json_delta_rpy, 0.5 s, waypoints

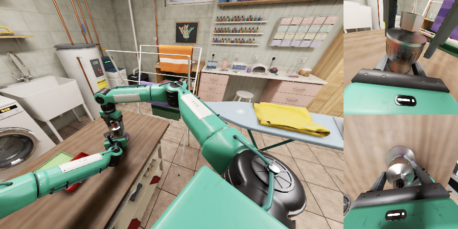R 729 -193 103, -1 1 -100, -88 -48 0, 83. L 733 -193 43, 87 -45 -21, -46 -89 0, 61. Base. Camera 118 -64 577, 57 -58 -58, -71 -71 0

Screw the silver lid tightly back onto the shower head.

{"right": {"position": {"x": 0.0, "y": 0.5, "z": 0.7}, "rotation": {"roll": -0.2, "pitch": -0.1, "yaw": 11.8}, "grip": 0.55}, "left": {"position": {"x": 0.7, "y": -0.3, "z": -0.4}, "rotation": {"roll": 0.1, "pitch": -0.2, "yaw": 0.0}, "grip": 0.44}, "base": {"forward": 0.1, "left": 0.0, "turn_left": 0.0}}
